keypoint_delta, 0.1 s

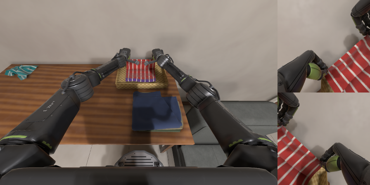R 120 463 702, 0 83 56, -16 -56 82, 0, tips 15 39 125, 21 51 126, 5 50 126, -13 47 122, -27 49 109. L -81 459 704, 1 82 57, -16 56 -81, 0, tips 15 -37 125, 20 -50 125, 4 -48 125, -13 -47 122, -28 -49 109. Base. Head 0 52. Camera 1355, 0 79 61, 100 0 0

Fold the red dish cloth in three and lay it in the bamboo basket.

R500502498t503519492i500488496m500495498r500500500l500501500 L500502498501499501501499501t502480493i500511496m501504498r500499500l500499500 B500500500 E501500
